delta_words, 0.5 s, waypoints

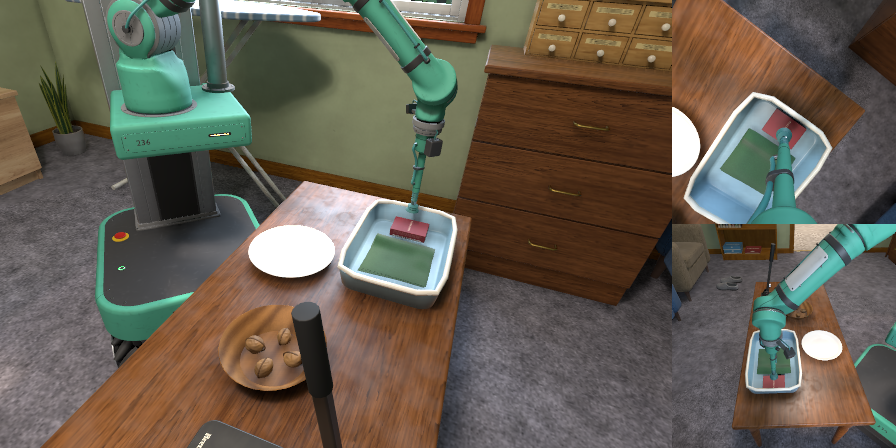R 219 511 863, 0 100 0, 91 0 42, 40. Camera 1022, 3 55 84, 100 -5 0

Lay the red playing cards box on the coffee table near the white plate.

R right 1 down 47 near 3
